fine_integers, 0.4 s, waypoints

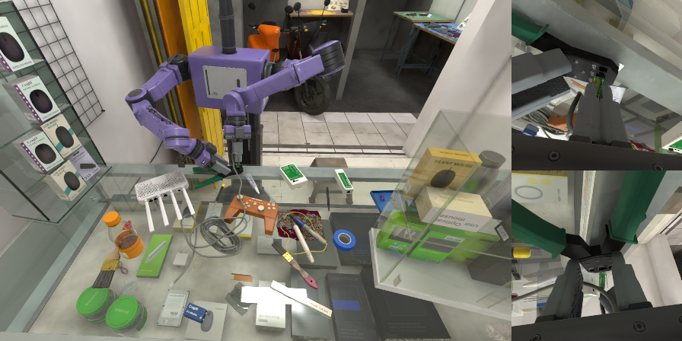R 488 111 1031, -32 60 -74, -88 -47 0, 34. L 453 151 1054, 49 13 -86, -49 86 -14, 4. Base. Camera 1098 389 1608, -72 -19 -67, -25 97 -1
48771,11060,103111,-22519,13495,8790,3371,45303,15123,105447,-7159,25134,-87,372,0,0,0

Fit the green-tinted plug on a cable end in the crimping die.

48798,11050,102619,-22572,13530,8762,3381,45425,15270,104849,-7183,25161,-116,43,21,0,3
